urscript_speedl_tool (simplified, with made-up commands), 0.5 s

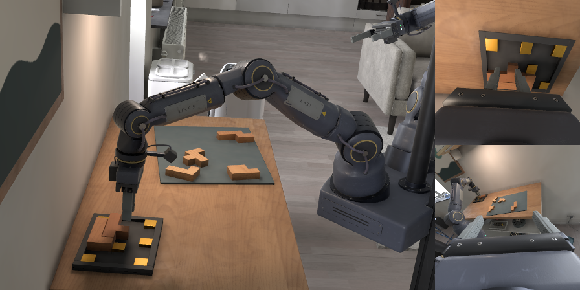R 519 465 2116, -87 28 -40, -33 28 90, 110. L -153 721 1311, -2 100 -1, -3 -1 -100, 32. Base. Camera 1597, 3 38 92, 100 -7 0

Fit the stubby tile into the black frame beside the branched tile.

right: speedl(in_tool([0.000, 0.001, -0.001, 0.00, 0.00, 0.00]), a=5)
right: rq_move(0)
left: speedl(in_tool([0.127, -0.166, -0.022, 0.00, -0.19, -0.13]), a=5)
left: rq_move(96)
set_base([0.000, 0.000, 0.000])
